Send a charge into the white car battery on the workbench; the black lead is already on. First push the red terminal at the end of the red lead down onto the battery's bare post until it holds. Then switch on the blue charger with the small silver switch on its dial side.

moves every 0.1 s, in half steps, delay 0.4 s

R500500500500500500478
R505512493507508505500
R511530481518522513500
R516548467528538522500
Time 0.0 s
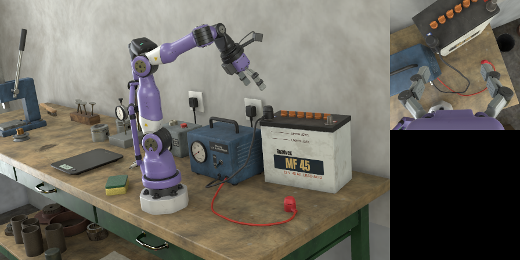C517 R536585625549585522539501408082

R520562458534550531500
R521570452535560537500
R519572448536564539500
R518574447536566542500
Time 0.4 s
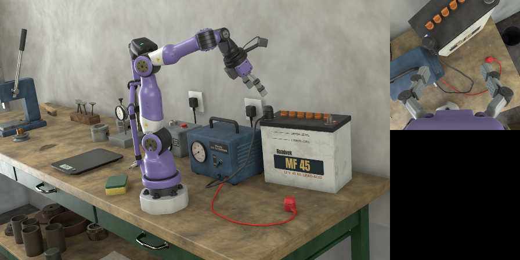C517 R538590622546585524527512405082

R516578448535566544500
R516582448534566546500
R516584448532568544500
R517582451532570542500
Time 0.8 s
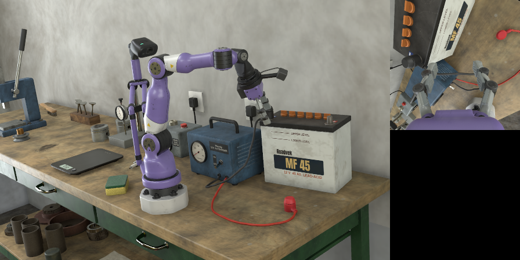C517 R542605611534589532476540412060

R517578451533572540500
R517572451533572540500
R515570454533572540500
R513570460533568537500
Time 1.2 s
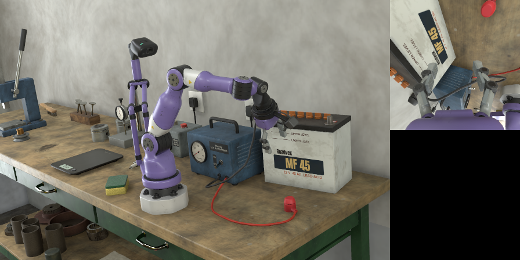C517 R546624600522588542425543450060

R510570468531562536500
R508564479524546529500
R506554492513526516500
R504534498505512506500
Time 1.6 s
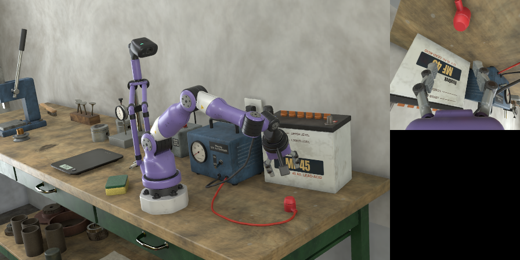C517 R549640589522582553403521508060

R502512501
hold
hold
R500502500
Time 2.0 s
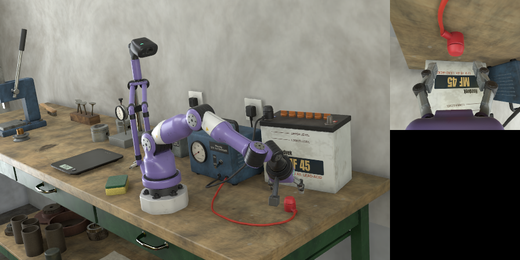C517 R550653586524577560407500537060

R501516503
R503530507
R502538511500498500500
R502540511
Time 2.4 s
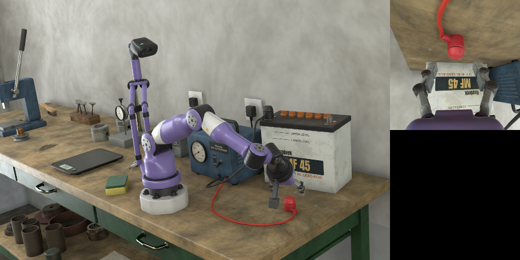C517 R550654586525577559408500538060

R502532508
R501522506
R502510501
hold
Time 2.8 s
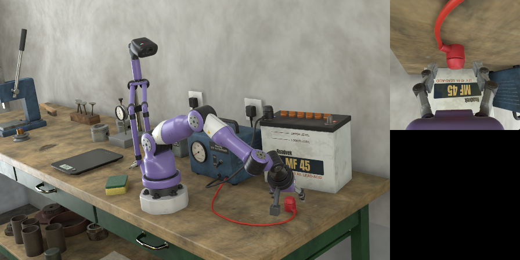C517 R550661588524576560407500537060

R500500500
R500500500500500500460
R500500500500500500460
R500500500499500502460
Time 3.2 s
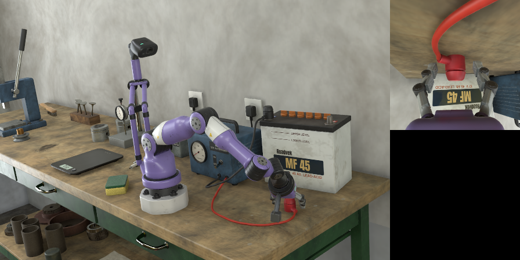C517 R551665589524577560407500537060

R500500500500500500460
R500500500500500500460
hold
hold
hold
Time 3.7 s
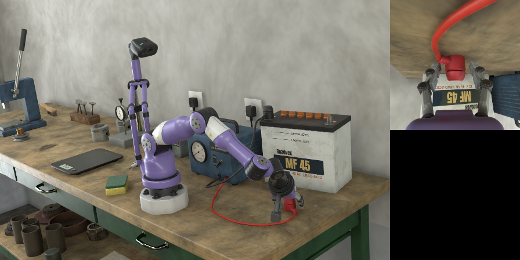C517 R551665589524577559407500537040

R504478501500502500500
R511454505500508500500
R522436510501516503500
R531424514501524503500
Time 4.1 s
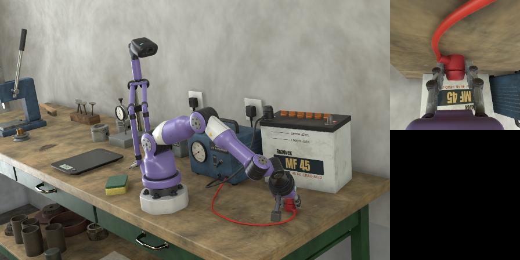C517 R551665589524577559407500537033

R540418520499532502500
R543418522499536502500
R545418524499534502500
R543416525498534499500
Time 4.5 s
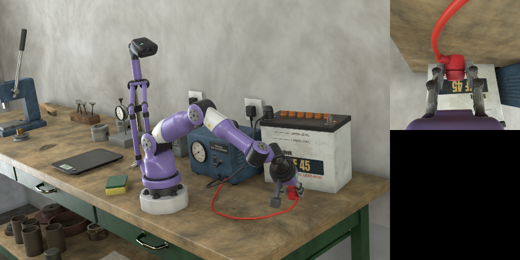C517 R554654590528577557411499545033

R541416528498534499500
R540418530498532499500
R542418531499534497500
R540418533501536496500
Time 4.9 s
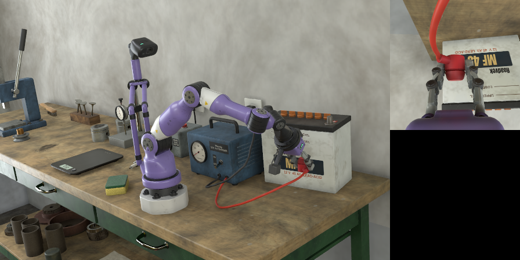C517 R564636595540579546426499567033

R540416533501538496500
R540420533501540496500
R541434538502540497500
R544452542502534497500
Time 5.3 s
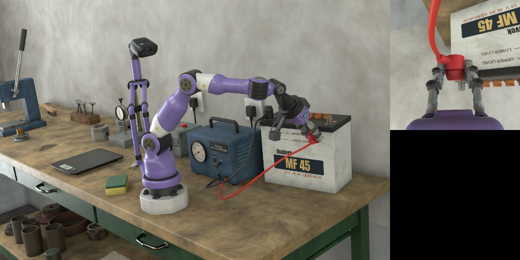C517 R573617602552579533446500584033

R538482536502522497500
R529506528501510498500
R516510516
hold
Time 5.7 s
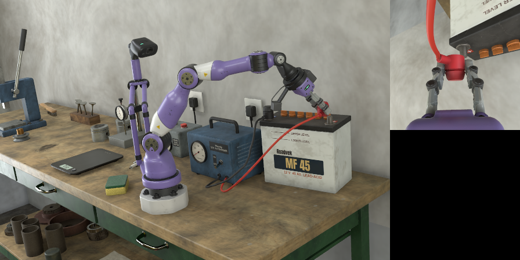C517 R582602610561577517473501596033

R500502500
hold
hold
hold
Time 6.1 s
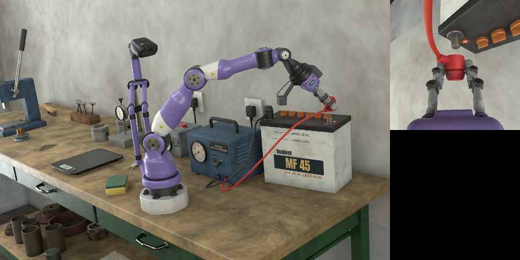C517 R587601615563577513480500598033

R497504501501500498500
R496510502502500497500
R496512502502500497500
R497512501
R500512500
R500510500
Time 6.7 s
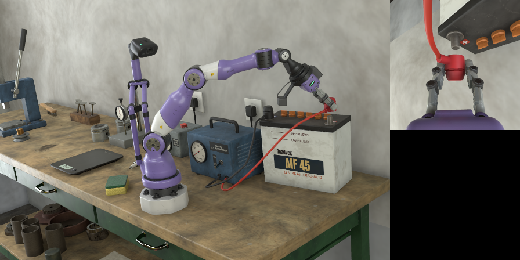C517 R587602615563576513480500598033

R499510502
R499514502501502498500
R500518500
R500520500
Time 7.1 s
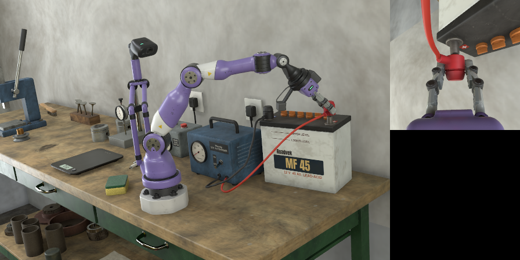C517 R587605615564575514479499598033

R500522500
R500524500
R503528499501500503500
R504530501
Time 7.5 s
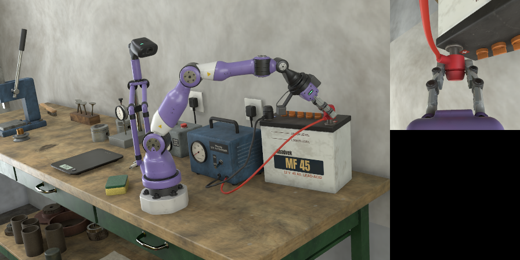C517 R587608615565575514480499598033

R506534499
R507530500
R507526500
hold
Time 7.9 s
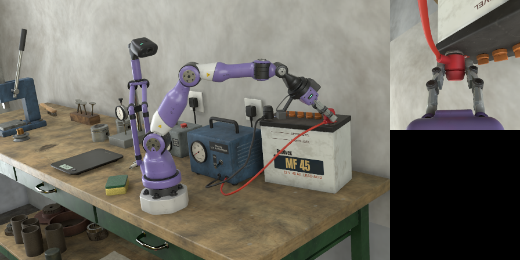C517 R587610616566574514480499598033

R503518499
R501508498
R498502499
R497496498
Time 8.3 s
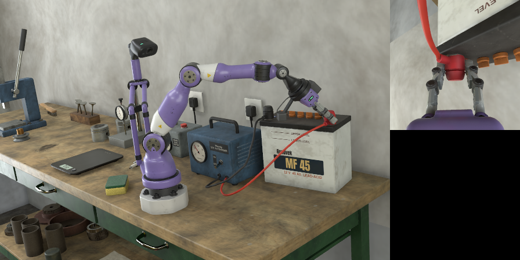C517 R587612616565574514480499598033

hold
hold
R498498499500500500519
R500500500
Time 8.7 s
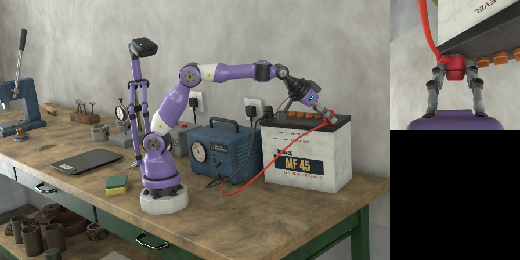C517 R587612616565574514480499598033

hold
hold
hold
hold
hold
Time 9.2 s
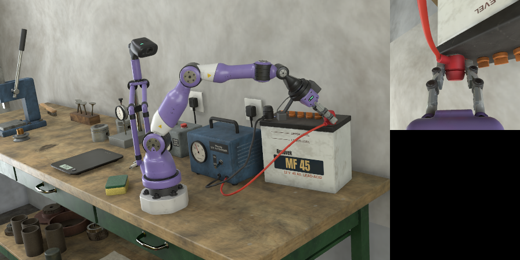C517 R587612616565574514480499598035

hold
R491480499
R477458498501496503500
R451458500503490507500
R428468501502486511473
R412488504503480514500
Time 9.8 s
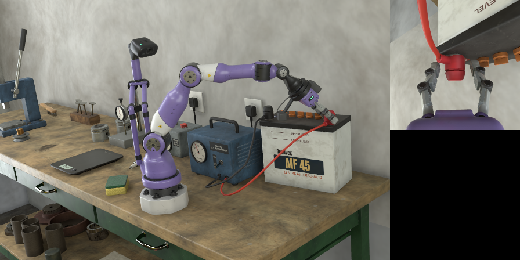C517 R587612616565575514480499598052

R402506508506478516500
R398514510507478517500
R396516510506478516500
R396516510506478516500
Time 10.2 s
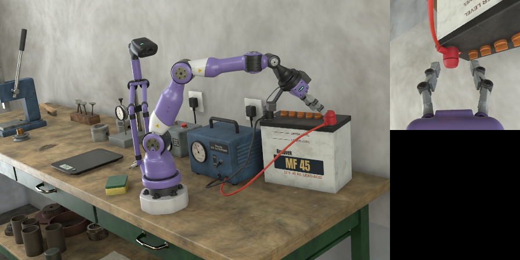C517 R577604616561577519474497596052

R397516509506480516500
R398520510506480516500
R399524513505480518500
R402532515505478518500
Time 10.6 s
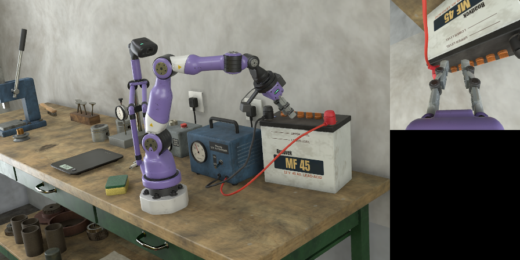C517 R555605618549582531459490591024

R404540519507478517500
R414552526512474521500
R425564531514472522500
R437576534517470524500
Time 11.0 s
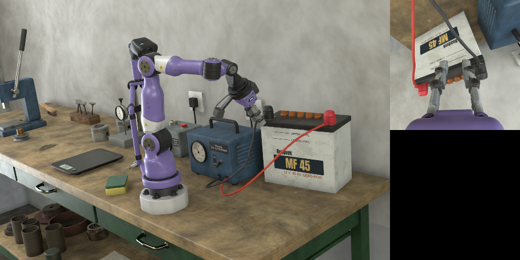C517 R533609620535585540448481584025

R451580536519470525500
R461578539516474523500
R469570537512480518500
R477554530505486511500
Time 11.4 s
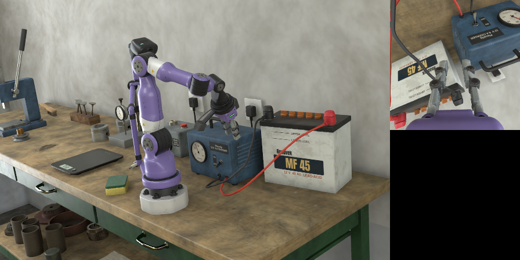C517 R514621626515584552438468571025

R484538523501492506500
R492520512
hold
R500500500
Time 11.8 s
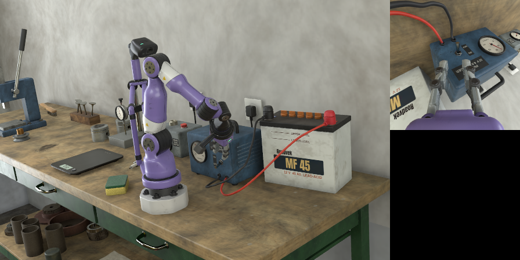C517 R505638634490577563432449553025

hold
hold
R499510509
R498522520
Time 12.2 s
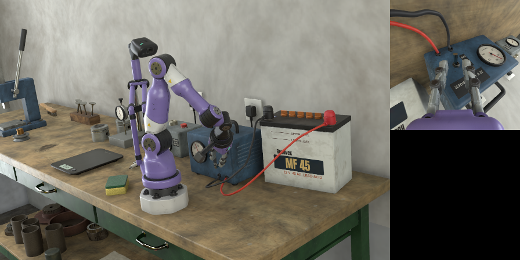C517 R503643637486576563432447550025

R496528527
R495528525
R495522521
R497516515500500500483
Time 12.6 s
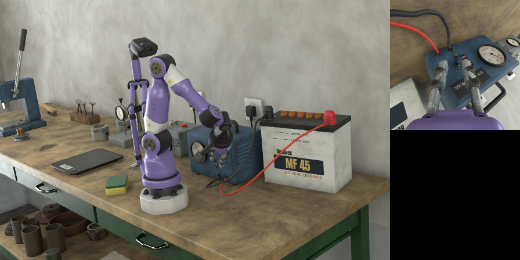C517 R503644638486577563432447550025

R499508509
hold
hold
hold
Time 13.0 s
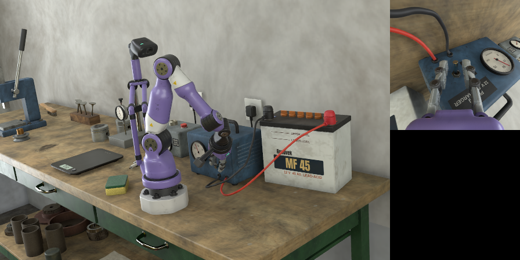C517 R502650644486577563432447550025

hold
hold
hold
R500500500499504502497
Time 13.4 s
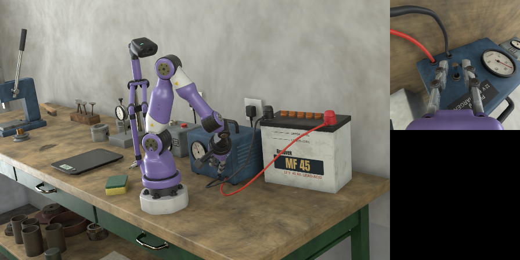C517 R502651645486577563432447550021

R502496501498514510500
R502490501496526519500
R502484501496530524505
R502482501495532525500
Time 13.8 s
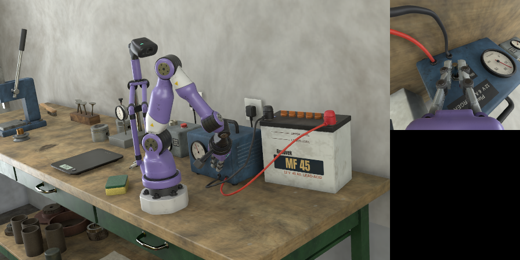C517 R502651645486576563432447550009

R500482500496532527500
R500484500498528523500
R502490501501518513500
hold
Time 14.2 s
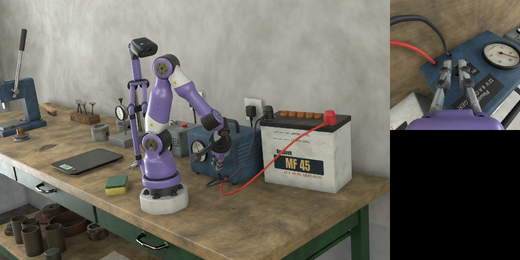C517 R502649645486577562450441563011

R499500502500502500500
hold
hold
hold
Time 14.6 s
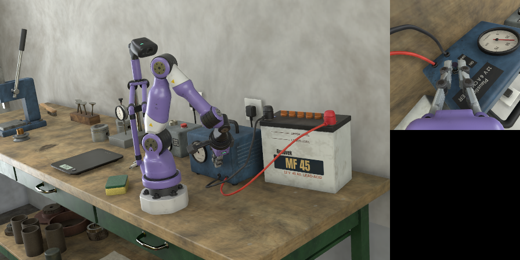C517 R502647645486577563469436571009

R499500502500500500515
hold
hold
hold
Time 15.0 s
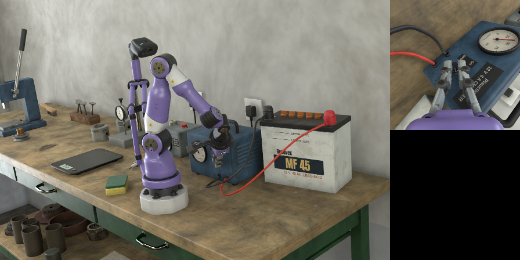C517 R502647645487577563469437571009

hold
R500500500
R501498498
R502484490502500501500
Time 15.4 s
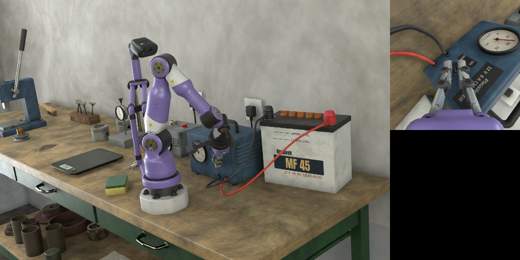C517 R502647645487577563469437571009

R506466477503502499540
R501448460503502499540
R492434448502500501536
R485444451499498502500
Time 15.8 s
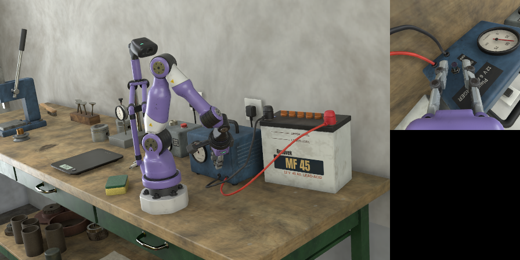C517 R502646645486577563469436571024

R483464461497498501500
R489482478
hold
hold
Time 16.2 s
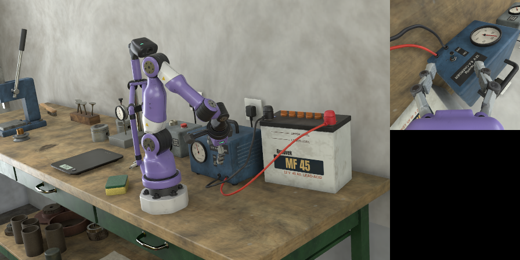C517 R501634635487576564470436570064

hold
hold
hold
hold
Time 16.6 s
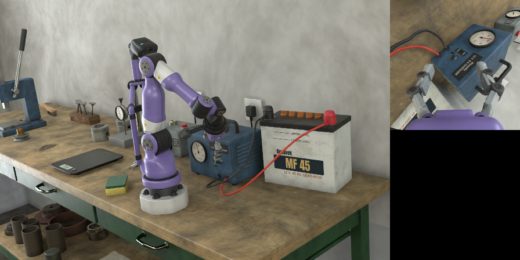C517 R499631631487576563469436571070

hold
hold
hold
hold
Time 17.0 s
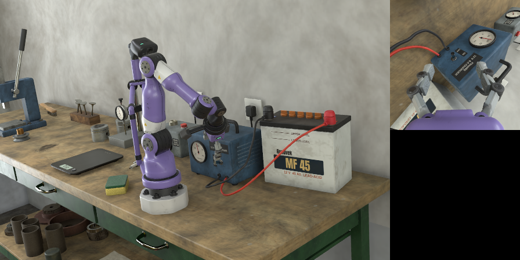C517 R499631631487576563469436571070

hold
hold
hold
hold
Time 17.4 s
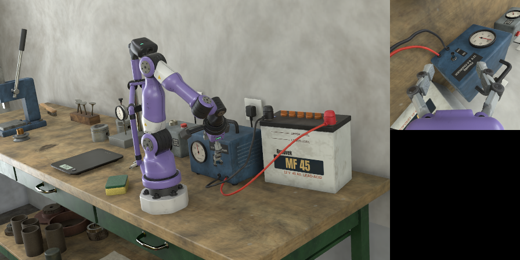C517 R499631631487576563469436571070

hold
hold
hold
hold
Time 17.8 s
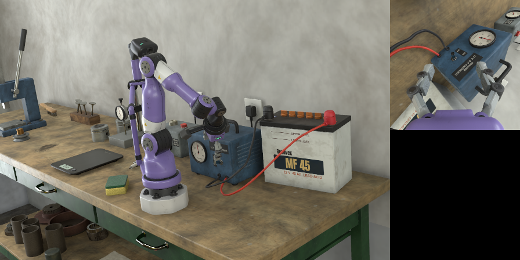C517 R499631631487576563469436571070

hold
hold
hold
hold
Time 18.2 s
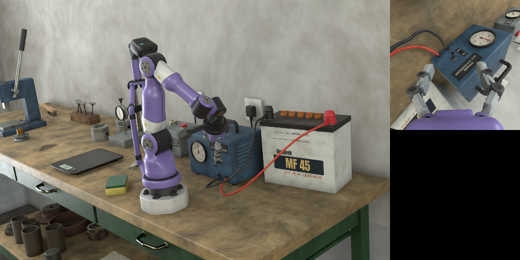C517 R499631631487576563469436571070

hold
hold
hold
hold
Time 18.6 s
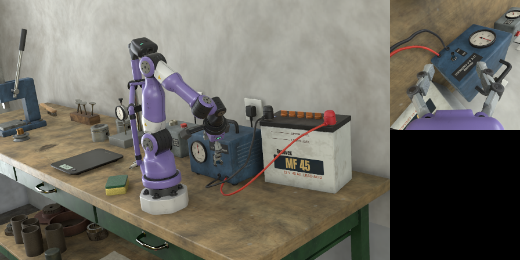C517 R499631631487576563469436571070

done
